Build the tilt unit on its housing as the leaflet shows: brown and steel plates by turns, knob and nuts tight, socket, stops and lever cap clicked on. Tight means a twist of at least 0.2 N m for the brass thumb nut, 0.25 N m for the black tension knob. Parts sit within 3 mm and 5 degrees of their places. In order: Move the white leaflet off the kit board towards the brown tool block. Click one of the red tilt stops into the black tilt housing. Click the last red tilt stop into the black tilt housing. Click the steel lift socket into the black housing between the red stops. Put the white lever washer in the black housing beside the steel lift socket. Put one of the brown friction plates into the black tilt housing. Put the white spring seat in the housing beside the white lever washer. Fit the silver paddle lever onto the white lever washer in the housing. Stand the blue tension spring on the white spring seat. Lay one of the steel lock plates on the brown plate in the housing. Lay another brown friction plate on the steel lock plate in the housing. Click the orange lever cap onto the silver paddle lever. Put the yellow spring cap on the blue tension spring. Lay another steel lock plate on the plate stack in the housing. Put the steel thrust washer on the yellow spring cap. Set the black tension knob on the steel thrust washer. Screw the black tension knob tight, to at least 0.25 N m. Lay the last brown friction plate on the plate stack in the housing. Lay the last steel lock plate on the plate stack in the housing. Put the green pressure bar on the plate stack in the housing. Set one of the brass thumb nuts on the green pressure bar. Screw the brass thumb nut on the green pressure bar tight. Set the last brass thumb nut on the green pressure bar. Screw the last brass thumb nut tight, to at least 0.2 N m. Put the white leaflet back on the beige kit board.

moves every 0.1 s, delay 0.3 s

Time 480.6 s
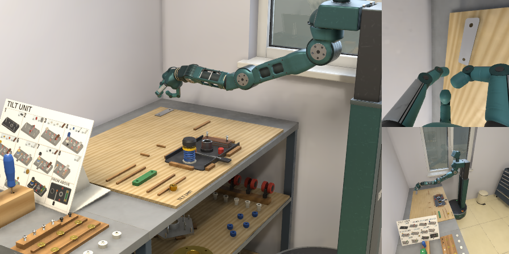C519 R463684899447576538535560429009t500500653i517510613m483510613e555646828

R500519500e500521500
R500515500e500522499
R500510500e500517499
R500505500e500508500
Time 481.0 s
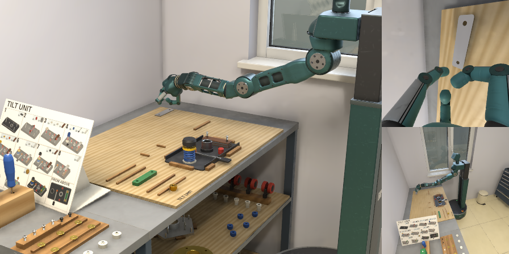C519 R463693899447576538535560429009t500500653i517510613m483510613e556655828

R500501500
hold
hold
R500510500501500500500
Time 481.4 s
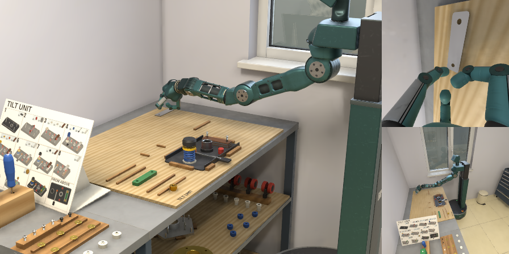C519 R463695899447576538535560429009t500500653i517510613m483510613e556659828

R500519501
R500519500
R500513500
R503508498500501499500
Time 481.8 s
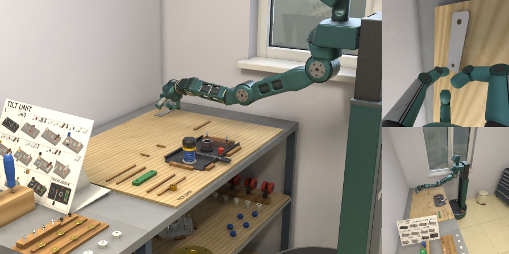C519 R463698899447575538535561429009t500500653i517510613m483510613e555658828

R505504496499501498500
R507503495498500498500
R508502495498500497500
R509502495498500497500t500503498
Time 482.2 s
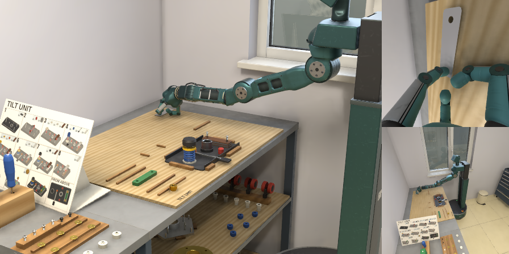C519 R464703899447576539535561429010t500499653i517510613m483510613e555659828

R509502494498500497500t500504498
R512502492497500496500
R515502489496500494500t500505497
R519501486496500493500t500506497
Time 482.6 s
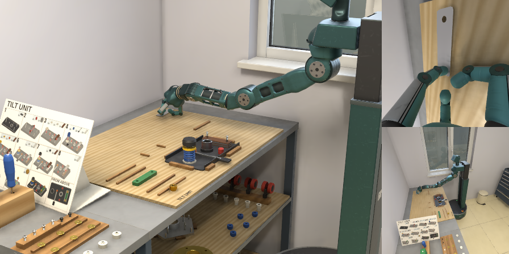C519 R467703897450578537537558427011t500497654i517510613m483510613e558665826

R521501484495500493500t500506497
R522501483494500493500t500506497
R522502484494499492500
R522502484495499492500
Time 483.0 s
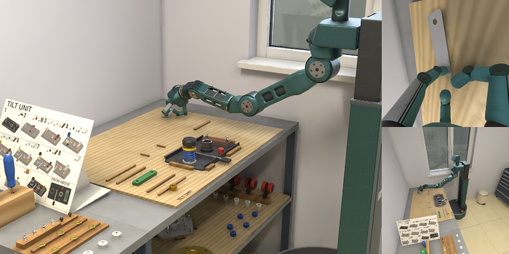C519 R474703892456583533541552425010t500499653i517510613m483510613e562673824

R521501485495500493500
R514502490496500495500
hold
Rt500502499
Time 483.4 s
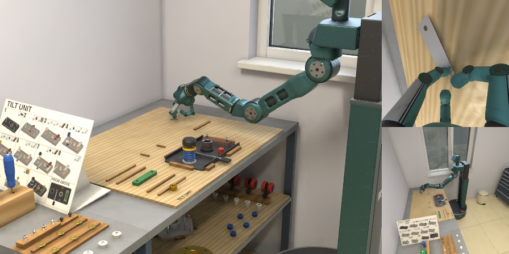C519 R483702885464589527546542422010t500501652i517510613m483510613e565678821

Rt500501499
R502502499t500501500
R509501494498500497500
R517501488496500494500t500501500
